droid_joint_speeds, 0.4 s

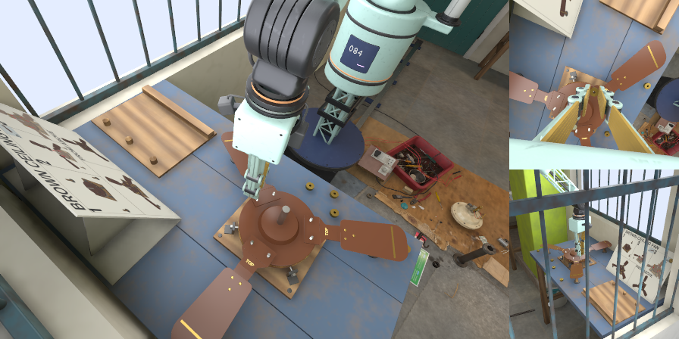R joints -4 54 83 0 43 -100, 934 62 123, 0 0 -100, -97 -25 0, 21. Torso joints 158. Camera 1219 199 610, -53 -27 -81, -59 80 12

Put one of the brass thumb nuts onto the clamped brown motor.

[-0.03, 0.03, 0.01, -0.02, -0.04, -0.19, 1.00, 0.000]
